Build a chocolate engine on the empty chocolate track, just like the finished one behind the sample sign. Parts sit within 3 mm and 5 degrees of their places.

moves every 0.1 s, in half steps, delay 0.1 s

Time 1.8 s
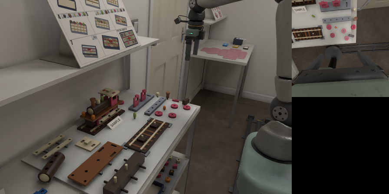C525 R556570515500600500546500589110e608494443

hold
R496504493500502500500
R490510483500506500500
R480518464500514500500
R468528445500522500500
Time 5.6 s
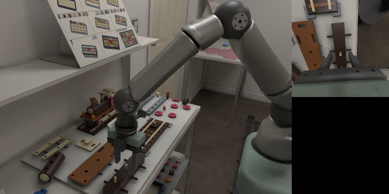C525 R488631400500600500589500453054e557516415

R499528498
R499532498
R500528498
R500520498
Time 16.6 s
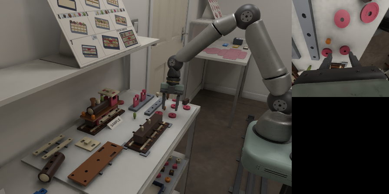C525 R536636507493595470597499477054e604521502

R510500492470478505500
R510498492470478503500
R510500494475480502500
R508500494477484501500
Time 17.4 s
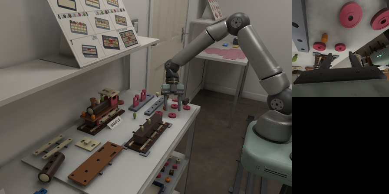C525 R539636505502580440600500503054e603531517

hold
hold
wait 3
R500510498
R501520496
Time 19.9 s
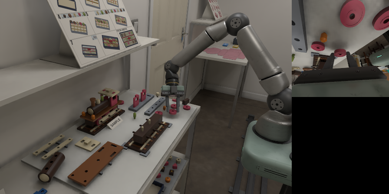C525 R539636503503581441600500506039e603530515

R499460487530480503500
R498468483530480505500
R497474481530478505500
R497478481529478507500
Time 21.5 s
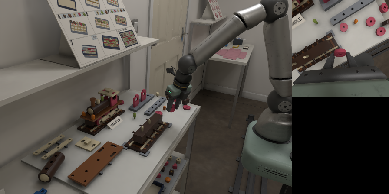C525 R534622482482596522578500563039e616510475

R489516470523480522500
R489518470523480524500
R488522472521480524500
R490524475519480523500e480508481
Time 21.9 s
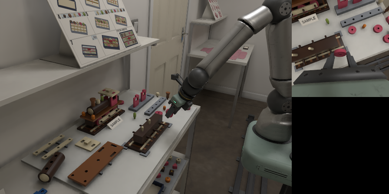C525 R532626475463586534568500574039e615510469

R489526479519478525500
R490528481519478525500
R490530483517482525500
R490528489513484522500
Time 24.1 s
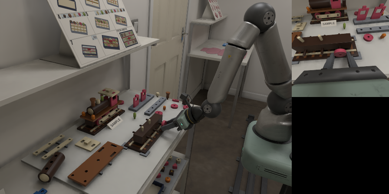C525 R525637470430561537546500589039e599518464

R484500508
R488500505
hold
R498500501
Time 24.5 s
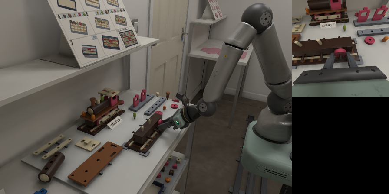C525 R522637472430561537546500589039e598519465

hold
hold
hold
R500500500498500500510
hold
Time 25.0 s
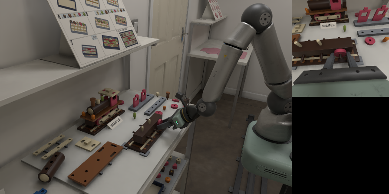C525 R521637472430561537546500589039e598519465

hold
hold
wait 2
R505494497
R507486496
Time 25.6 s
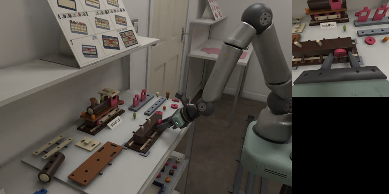C525 R522637472430562536546501589049e598519465

R514474493
R519468490500500498500
R525468492497502489500
R527474498489504479500
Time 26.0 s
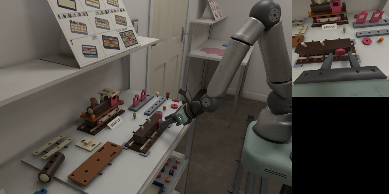C525 R524632471430562536546500589049e604515465

R528486505484506471500
R526498511483506467505
R526504513481506467500
R527504515481506469500
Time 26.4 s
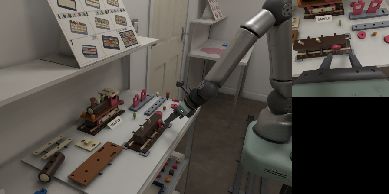C525 R531629472448580530550499587054e615511466

R528506519479506468500
R528508521479506468500
R527510523480506466500
R527510525480506466500
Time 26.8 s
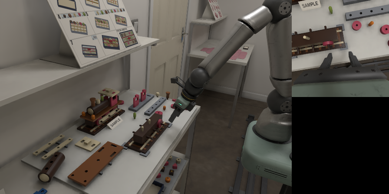C525 R537630476470593519554500584054e617510472

R524510529477506468500
R520510528477506468500
R515510531477506468500e469522558
R510510535477506470500
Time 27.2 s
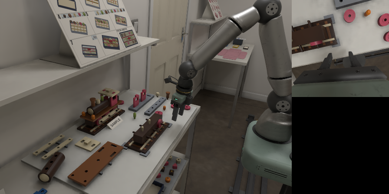C525 R542632483495600504558500581054e613512482

R505508540477506470500
R494508540477506470500
R486510542477506470500
R476510546477508470500
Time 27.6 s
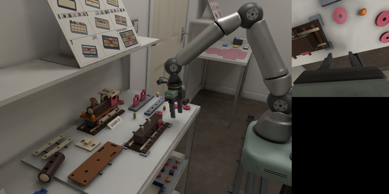C525 R542633491517598486562500578054e604519495

R461508548477508470500
R451508550476506471500
R443508548478506474500
R440506543481504477500
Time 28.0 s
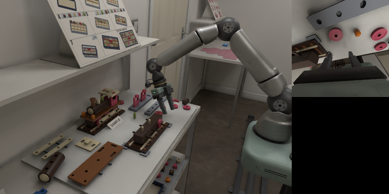C525 R533635502537587467566500575054e590535509

R449504533485504484500
R465504518492502490500
R484502508497500495500
hold
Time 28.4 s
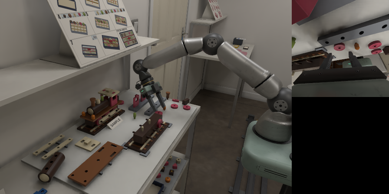C525 R523636508546579459568500574054e578553514

hold
hold
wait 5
R498500500
hold
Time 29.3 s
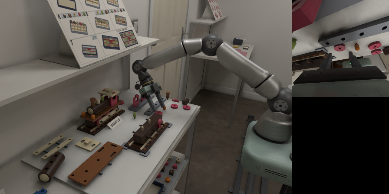C525 R523636508546579459568500574054e577554514

hold
hold
R500508498
R501518496
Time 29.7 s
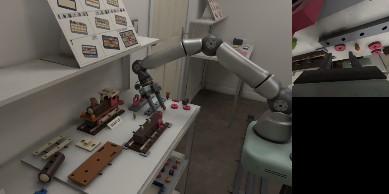C525 R523636508545579459568500574054e577554514

R503524497
R503524497
R502518499498502500500
R502510499
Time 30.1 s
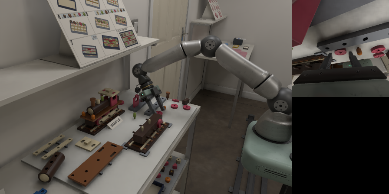C525 R523641507546579458568500574054e576556515

hold
R500500500
R500500500502500500479
hold
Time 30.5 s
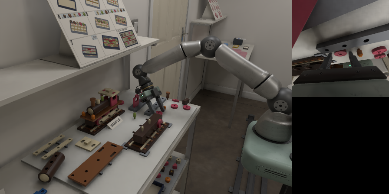C525 R523642507545578458568500573054e576556515

R500500500
hold
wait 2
R500494500
R500486498
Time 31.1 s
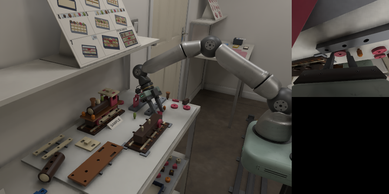C525 R523642507545579458568500573039e576556515

R505476495503498505500
R513470489506498510500
R525474475515496516500
R534486461521494524500e555410468
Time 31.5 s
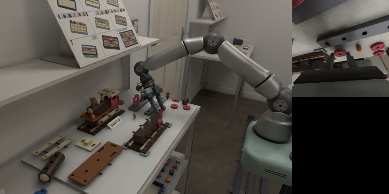C525 R525637506543581460568500574039e580550513

R537492451524494527500
R533496450524494527500
R526498445522494528500
R525498442522494528500
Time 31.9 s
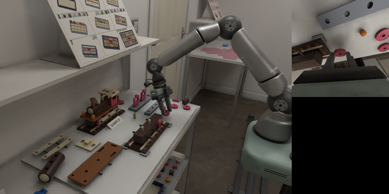C525 R532635496528593477564500577039e592531504

R521498441522494528500
R516500442522494528500
R512502441522494528500
R509502440521494530500
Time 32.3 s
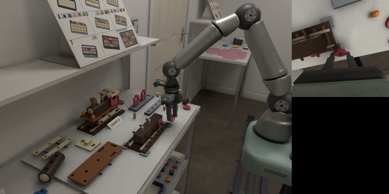C525 R537635483507600494560500580039e602519491

R504500441521494530500
R501500445522494528500
R497502446520494528500
R492502449520494530500
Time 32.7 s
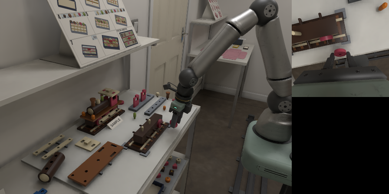C525 R538635472487599509557500582039e609513476

R487502453519496531500
R482500456519496531500
R477500461519494531500
R471502468519494531500
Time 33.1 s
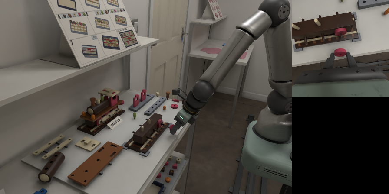C525 R535636460463590523553500585039e611512462

R465502475519494531500e478516455
R463500485519494531500
R460500494517494531500
R461500501514494528500
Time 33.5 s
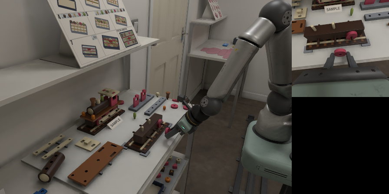C525 R528637455442575533549500587039e607516452

R468500504509496521500
R481498503505498514500
R491500502
R498500501
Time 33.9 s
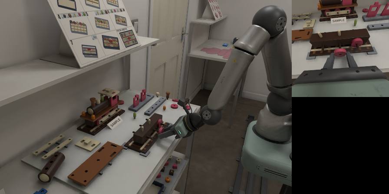C525 R522637455430562536546501589039e601519448

hold
hold
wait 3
R498500501
R497500503
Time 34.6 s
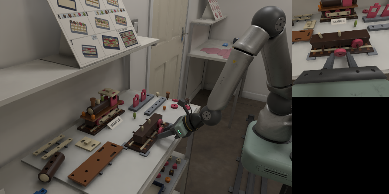C525 R521637455430562536546501589039e600520449

R495502505
R493502504
R490500506
R490500506
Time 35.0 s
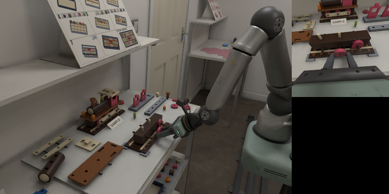C525 R520637456430562536546501589039e600520449

R485500509
R481500510
R481500510
R484500508
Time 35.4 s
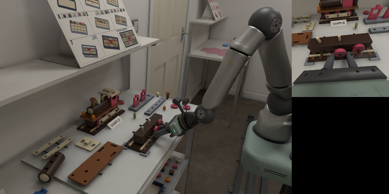C525 R516637458430562536546501589039e598521450

R490500506
R495500503
hold
hold
hold
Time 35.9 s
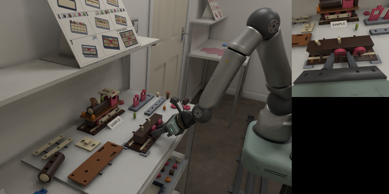C525 R515637459430562536546501589039e597521450

R500500500500500500510
hold
hold
hold
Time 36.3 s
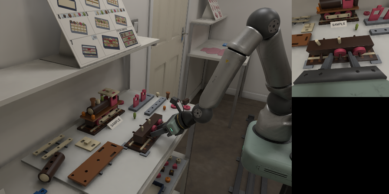C525 R515637459430562536546501589049e597521450

hold
hold
hold
R502494499
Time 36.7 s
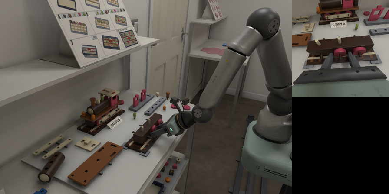C525 R515637459430562536546501589049e597521450

R507486496
R515476491
R520470493
R528468505496506493500
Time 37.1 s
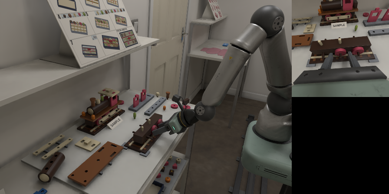C525 R517633458430562536546501589049e600519451

R531474516489512485500
R528484528484516480500
R524494537481520477500
R519498542477520478500
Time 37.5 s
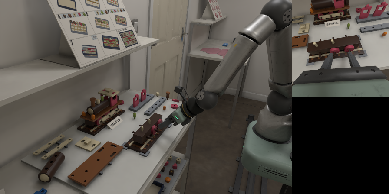C525 R523628462442573536555502584049e609514455

R514500543475520477506
R510496542474520479500
R510496544474520481500
R508496543473520483500
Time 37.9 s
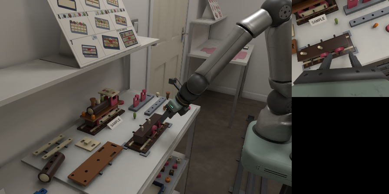C525 R526628471459587529568508573055e612512463

R505496545473520485500
R504494544470522487500
R502492544470522487500
R498492543470520488500
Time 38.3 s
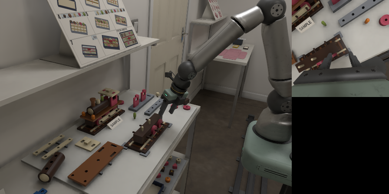C525 R527626481473595515580514559055e612512473

R494492542469522490500
R493490544471522491500
R491490545471522493500
R489490545470522495500
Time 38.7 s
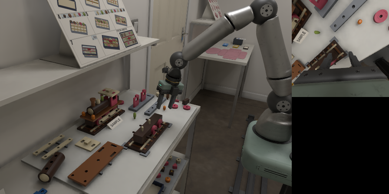C525 R526624490480598499588518544055e610513483

R485490546470524497500
R483490545472524497500
R483488545472524497500
R481488545471524499500
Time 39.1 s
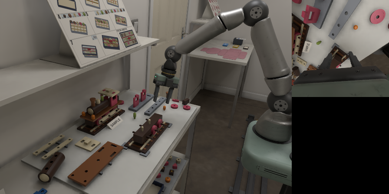C525 R522622501481596479595523520055e608517493

R476490546471524501500
R472492547473526502500
R472492549473526502500
R468492548473526502500
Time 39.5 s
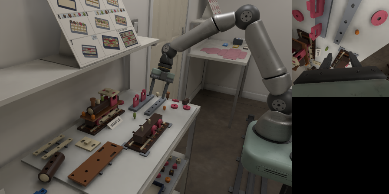C525 R517619511475590463597525496055e605522503

R463492549475526502500
R459494548474526504500
R457496549474528504500
R448502551474528504500
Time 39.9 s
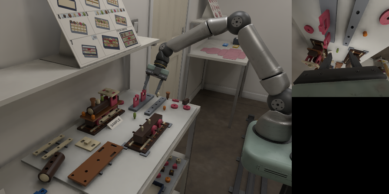C525 R509618522465580452593523472055e602529513

R440506551474528504500
R428514550477528503500
R419524546478528499500
R411538534481522495500
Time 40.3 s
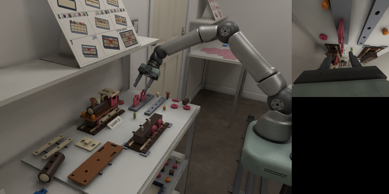C525 R495620533453570446584517449055e596541523

R410550523488516491500
R418554509493510488500
R431554497495506486500
R452544494499502489500
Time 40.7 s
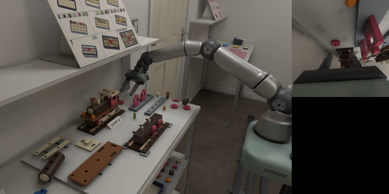C525 R476630537453569444579505439055e581563526

R471528493500500492500
R486512497
hold
hold
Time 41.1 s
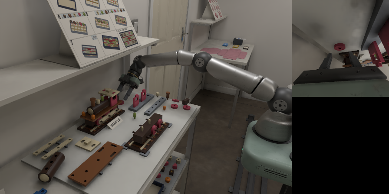C525 R471636536457571444579500439055e573577524

hold
hold
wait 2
R498510500
R497520497
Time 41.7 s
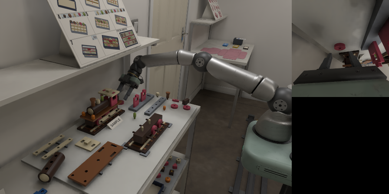C525 R471636536457571444579500439055e573577524

R495526495
R495524495
R497518495
R499510498
